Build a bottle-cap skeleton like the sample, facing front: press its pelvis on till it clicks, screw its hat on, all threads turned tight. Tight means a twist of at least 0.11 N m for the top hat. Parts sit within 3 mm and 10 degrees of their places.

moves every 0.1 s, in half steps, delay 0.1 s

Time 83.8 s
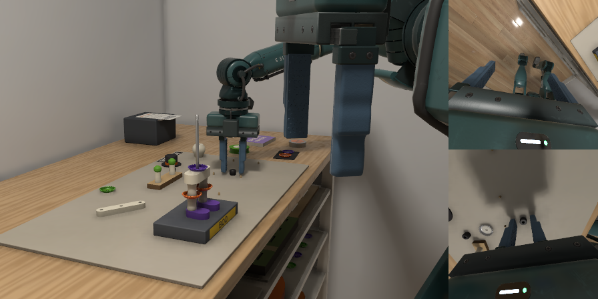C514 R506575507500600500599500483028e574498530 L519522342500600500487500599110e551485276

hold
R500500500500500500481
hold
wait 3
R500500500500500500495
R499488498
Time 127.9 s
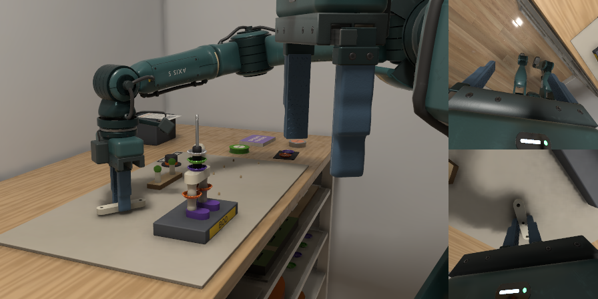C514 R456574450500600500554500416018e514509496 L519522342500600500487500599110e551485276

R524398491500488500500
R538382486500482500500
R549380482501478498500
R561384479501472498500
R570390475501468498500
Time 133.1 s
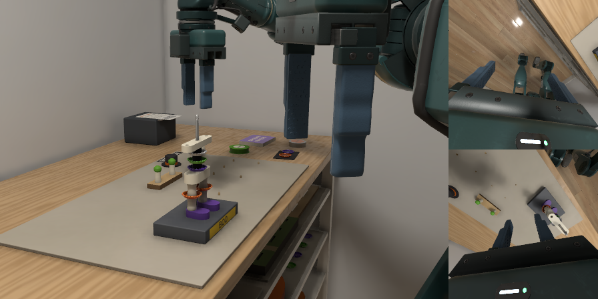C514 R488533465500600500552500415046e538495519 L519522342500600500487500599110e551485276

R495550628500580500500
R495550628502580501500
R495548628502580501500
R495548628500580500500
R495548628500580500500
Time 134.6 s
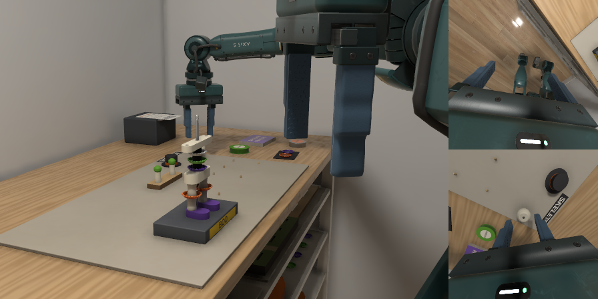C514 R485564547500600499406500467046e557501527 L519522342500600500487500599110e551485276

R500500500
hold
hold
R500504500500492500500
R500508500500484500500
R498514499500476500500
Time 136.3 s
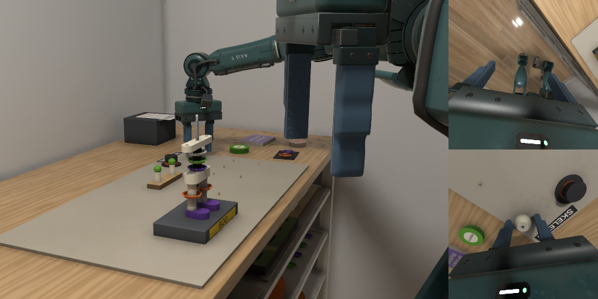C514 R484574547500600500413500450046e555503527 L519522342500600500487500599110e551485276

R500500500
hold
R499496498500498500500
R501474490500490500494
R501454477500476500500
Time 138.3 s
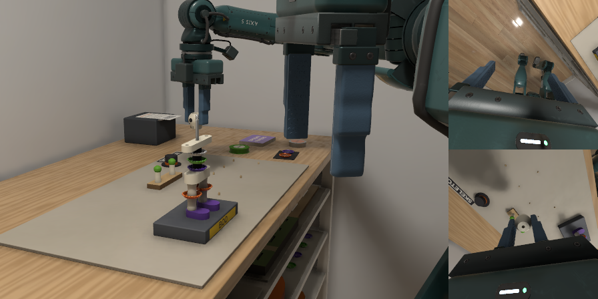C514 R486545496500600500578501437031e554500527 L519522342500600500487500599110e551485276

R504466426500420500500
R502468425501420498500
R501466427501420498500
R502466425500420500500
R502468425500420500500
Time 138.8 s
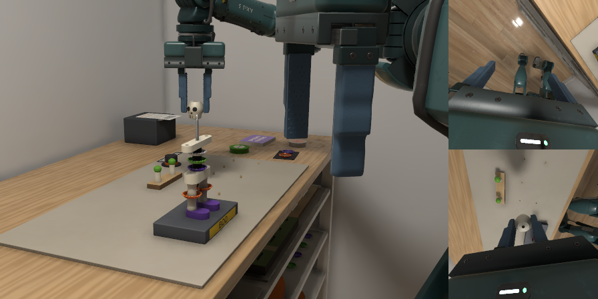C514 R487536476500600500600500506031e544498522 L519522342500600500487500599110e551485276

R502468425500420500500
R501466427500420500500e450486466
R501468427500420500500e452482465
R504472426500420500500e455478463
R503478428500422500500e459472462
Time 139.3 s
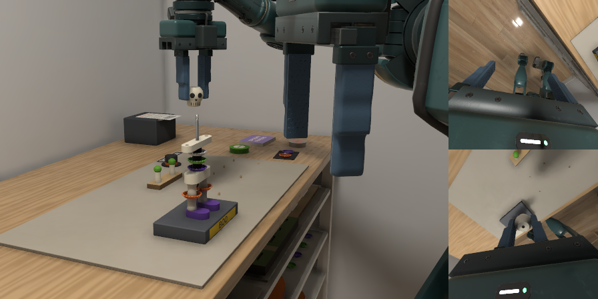C514 R487526455500600500565500576031e528494512 L519522342500600500487500599110e551485276

R503484430500424500500e460470459
R500490437498432499500e467474463
R502496446498442499500e474482469
R501498463500460500500
R501500475500474500500
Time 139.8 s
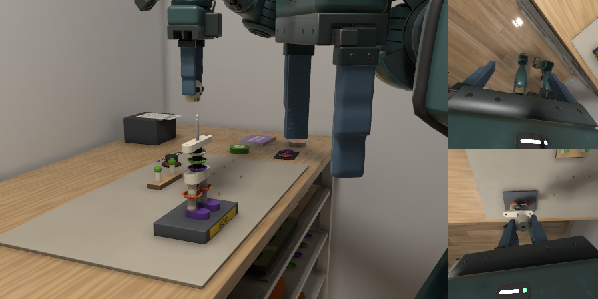C514 R488523440500600500513500599031e521489504 L519522342500600500487500599110e551485276

R500500485500484500500
R500500492500490500500
hold
hold
hold
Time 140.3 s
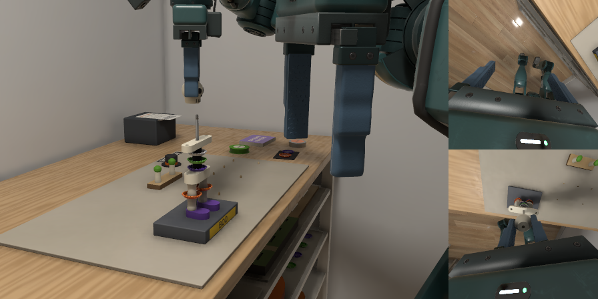C514 R488523436500600500499500600031e519488501 L519522342500600500487500599110e551485276

R506510500
R513520500
R511524499
R504518501
R500514500
R500512500
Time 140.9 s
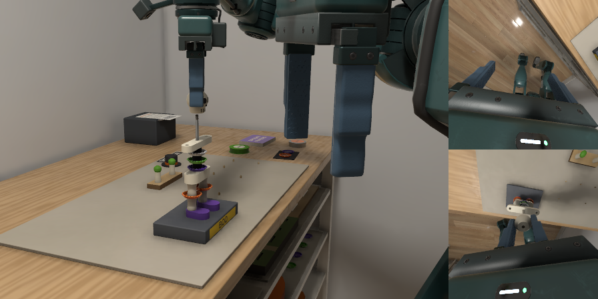C514 R490527436500600500499500600031e520490503 L519522342500600500487500599110e551485276

R500508500
hold
hold
R500516500
R500532500
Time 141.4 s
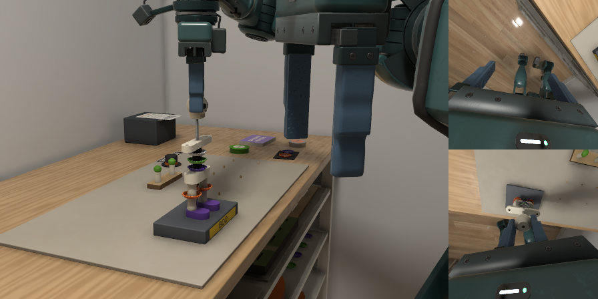C514 R490529436500600500499500600031e520491503 L519522342500600500487500599110e551485276

R500538500
R500534500
R500526500
R500518500
hold
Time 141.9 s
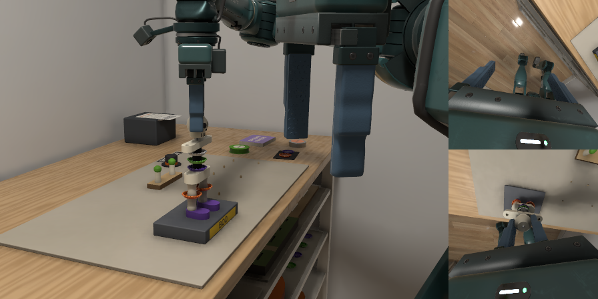C514 R490537436500600500499500600031e520494504 L519522342500600500487500599110e551485276

R500502500
hold
hold
R500500500500500500510
R500500500500500500507
hold
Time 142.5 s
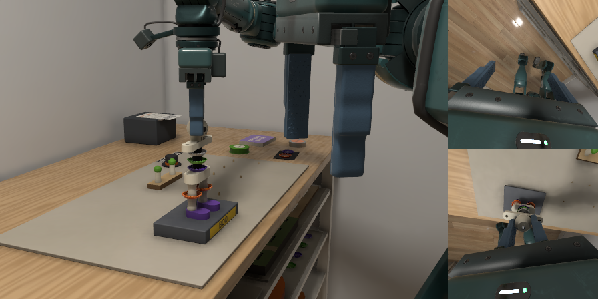C514 R490538436500600500499500600031e520495504 L519522342500600500487500599110e551485276

hold
R500486500
R500462500
R495444515500510500490
R489444543500530500500
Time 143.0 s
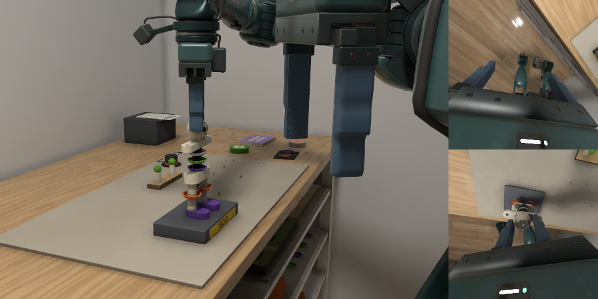C514 R490535436500600500499500600038e520494503 L519522342500600500487500599110e551485276

R480468573498550499500
R475504597498566499500e553502552
R471536608500574500500
R471556608500574500500
R472570606500574500500
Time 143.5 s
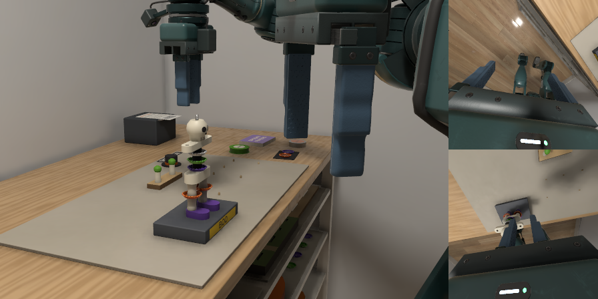C514 R484532458500600499550500587028e533494515 L519522342500600500487500599110e551485276

R470574606500574500500
R470572606502572501500
R473570603502570501500
R475566595500566500500
R479558583500558500500
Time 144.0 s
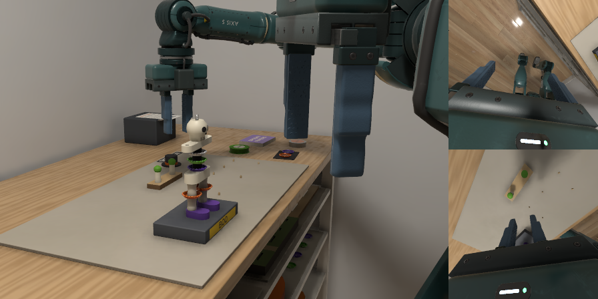C514 R477551485500600500592500538028e543500522 L519522342500600500487500599110e551485276

R482546568500546500500
R485534550502534501500
R490522534501522502500
R494512519499512502500
R497506510500506500500
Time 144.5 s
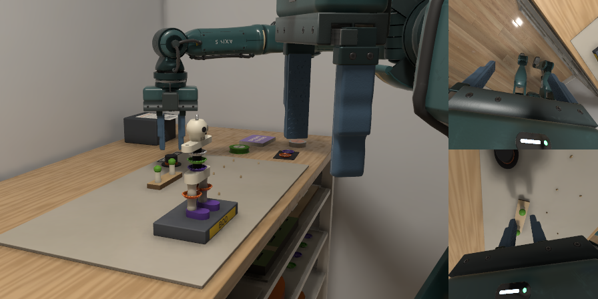C514 R473561499500600500600500506028e545501523 L519522342500600500487500599110e551485276

hold
hold
hold
hold
R502516501
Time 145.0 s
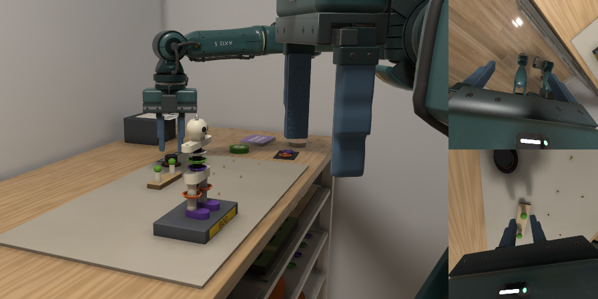C514 R472561500500600500600500504028e544502522 L519522342500600500487500599110e551485276

R502532501
R502542501
R500538500
R500528500
R500518500
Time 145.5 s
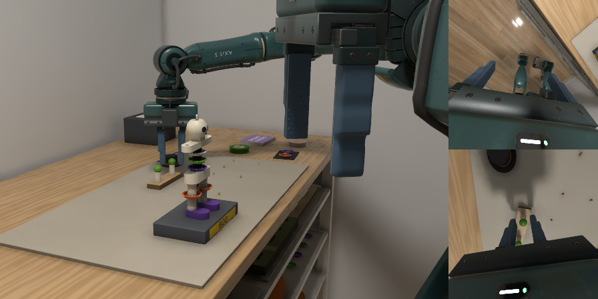C514 R473569500500600500600500504028e544503522 L519522342500600500487500599110e551485276

R500510500
hold
hold
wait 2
R500500500500502500482
hold
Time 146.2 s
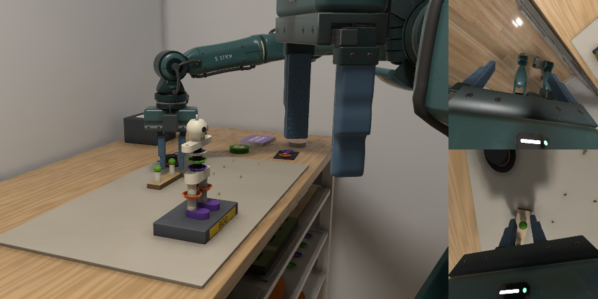C514 R473571500500600500600500504025e544504522 L519522342500600500487500599110e551485276

hold
hold
R500496500500500500494
R502474494
R503448484
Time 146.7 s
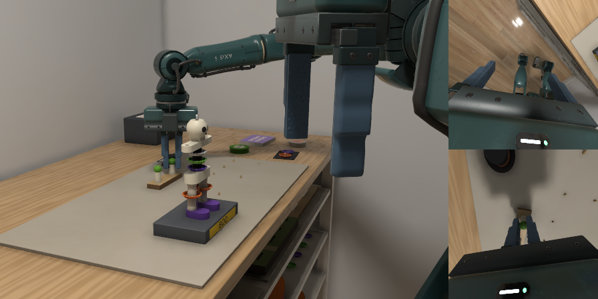C514 R473569500500600500600500503014e544503522 L519522342500600500487500599110e551485276

R507428456500500500504e498480501
R514420425e490478497
R519418403e480482490
R519420397e470482482
R519420395
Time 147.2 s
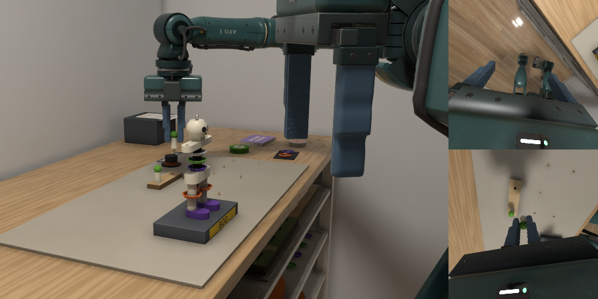C514 R476549481500600500600500503014e540499520 L519522342500600500487500599110e551485276

R519420395
R520420393
R520420393
R520422393
R520428393e444460443
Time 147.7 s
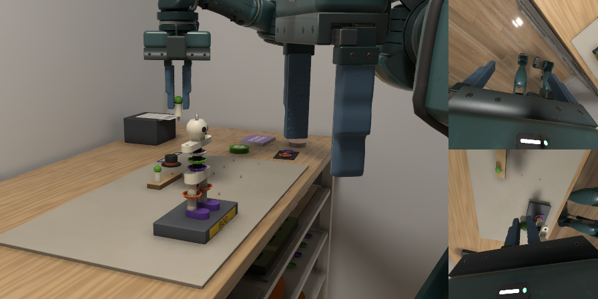C514 R481530456500600501600500503014e530494513 L519522342500600500487500599110e551485276

R521454391e447464440
R520484393
R515520415
R510540440
R505544470
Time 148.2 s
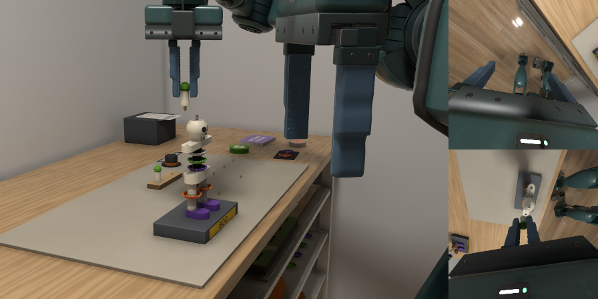C514 R486525431500600501600500503014e516487498 L519522341500600500487500599110e551485276

R502534486
R501522496
R501512498
R500506500
hold
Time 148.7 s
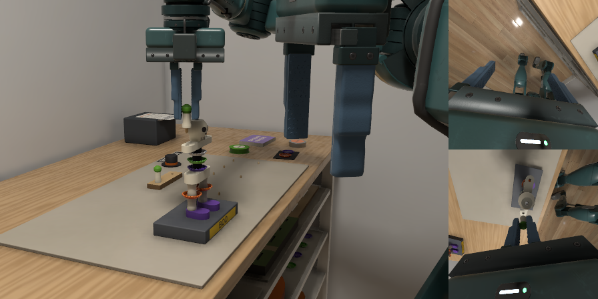C514 R487531427500600500600500503014e515490496 L519522342500600500487500599110e551485276

hold
hold
R500512500
R500524500
R500528500
R500522500
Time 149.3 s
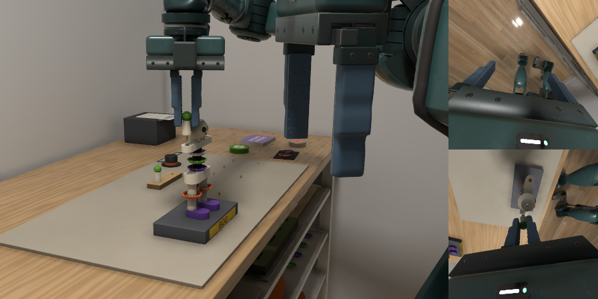C514 R487535427500600500600500503014e515491496 L519522342500600500487500599110e551485276

R500516500
R500512500
hold
hold
hold
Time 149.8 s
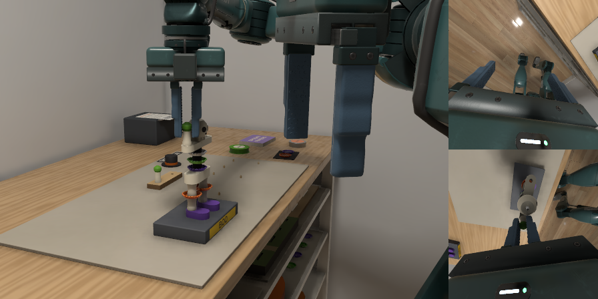C514 R487538427500600500600500503014e515493497 L519522342500600500487500599110e551485276

R500502500500500500510
R499502502500500500507
hold
hold
R500486500
R500462500
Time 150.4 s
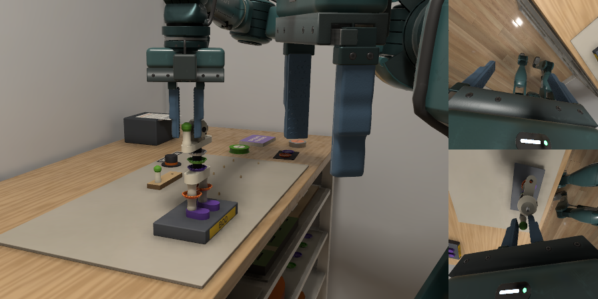C514 R487538428500600500600500503021e515493497 L519522342500600500487500599110e551485276

R495448515500498500507
R485448542
R475466574
R466490598e546500556
R465524608
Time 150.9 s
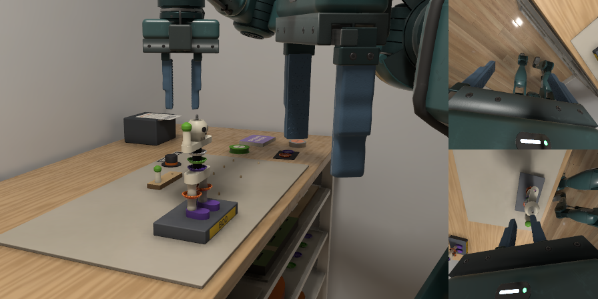C514 R484528436500600500600500504028e518490501 L519522342500600500487500599110e551485276

R465554602
R467572595500500500500
R468578591
R470578591
R471576589
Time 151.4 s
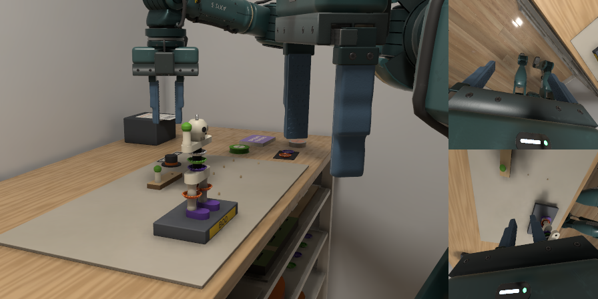C514 R474543464500600500600500504028e531498514 L519522342500600500487500599110e551485276

R473568582
R477558570
R481546555
R486534540
R490524526
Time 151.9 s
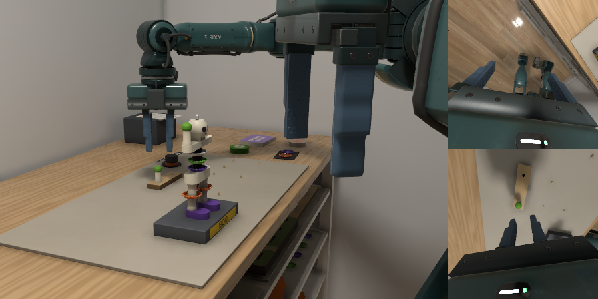C514 R468558482500600499600500504028e535501517 L519522342500600500487500599110e551485276

R493514517
R498506508
hold
hold
hold
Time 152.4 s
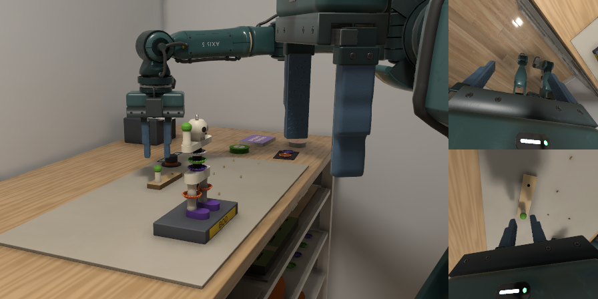C514 R467561486500600500600500504028e535502517 L519522342500600500487500599110e551485276

hold
R500516500
R500534500
R500542500
R499536502
R500528500
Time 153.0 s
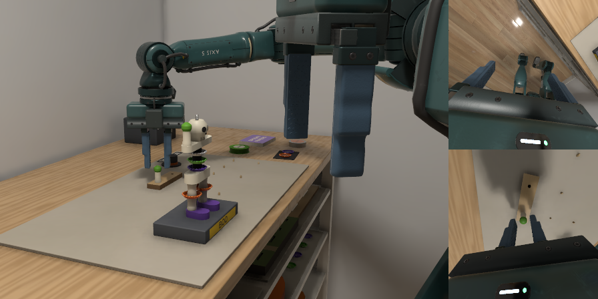C514 R467568486500600500600500504028e535504517 L519522342500600500487500599110e551485276

R500520500
R500510500e500496500
hold
hold
hold
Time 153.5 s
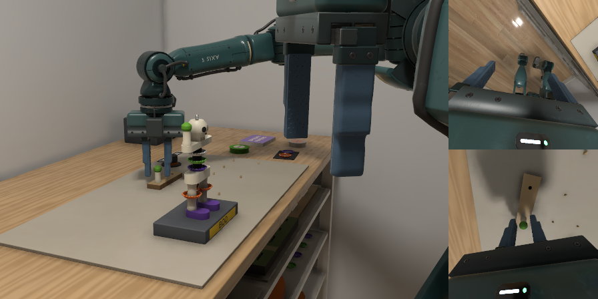C514 R467571486500600500600500504028e535504517 L519522342500600500487500599110e551485276

R500500500500502500481
hold
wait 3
R500500500500500500494
R501488498500500500504
R504464495
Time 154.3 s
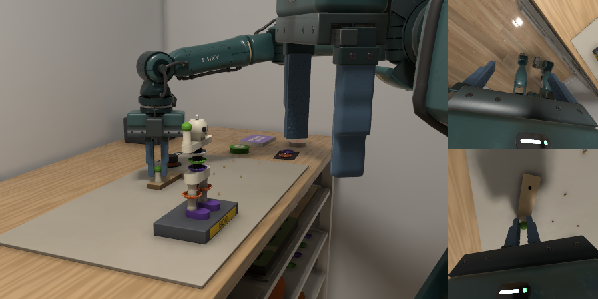C514 R467571486500600500600500503014e535504517 L519522342500600500487500599110e551485276

R512438481
R527422458
R538416438
R545414428
R549414423
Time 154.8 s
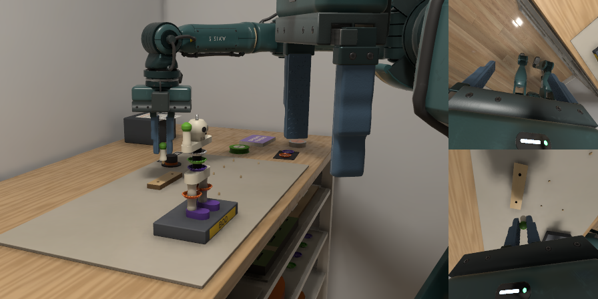C514 R472555478499600500600501503014e536500518 L519522342500600500487500599110e551485276

R552414420
R552414420e478468483
R549414421
R549420423
R548430425
